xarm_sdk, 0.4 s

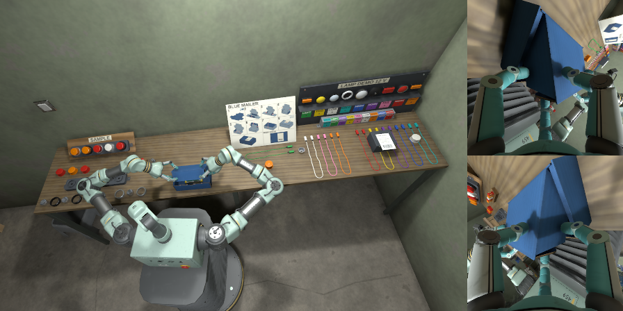R 441 -94 977, -1 69 -73, -80 -44 -41, 60, tips 0 -38 146, 32 19 147, -34 19 146. L 423 82 976, 12 -67 -73, 87 -28 41, 61, tips 0 39 147, 32 -19 146, -33 -19 147. Base. Camera -275 -429 2238, 54 11 -83, 5 -99 -10
right.set_servo_cartesian([440.8, -93.7, 976.5, -150.7, 33.4, -43.9])
right.set_gripper_position(362)
right.move_thumb(0.0, -38.3, 146.3)
right.move_index(32.5, 18.8, 146.7)
right.move_middle(-33.8, 19.2, 146.2)
left.set_servo_cartesian([423.3, 82.0, 976.2, 151.0, 33.3, 55.1])
left.set_gripper_position(362)
left.move_thumb(0.0, 38.5, 146.7)
left.move_index(32.3, -19.3, 146.5)
left.move_middle(-33.4, -19.3, 146.6)
base.move(0.0, 0.0, 0.0)

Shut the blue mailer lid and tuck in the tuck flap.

right.set_servo_cartesian([445.9, -103.8, 953.4, -144.4, 27.3, -40.7])
right.set_gripper_position(357)
right.move_thumb(0.0, -38.0, 146.3)
right.move_middle(-32.8, 19.2, 147.2)
left.set_servo_cartesian([426.5, 93.2, 952.2, 144.5, 27.2, 52.0])
left.set_gripper_position(350)
left.move_thumb(0.0, 37.5, 146.4)
left.move_index(32.7, -19.6, 146.4)
left.move_middle(-31.0, -18.9, 146.6)
base.move(0.0, 0.1, 0.0)
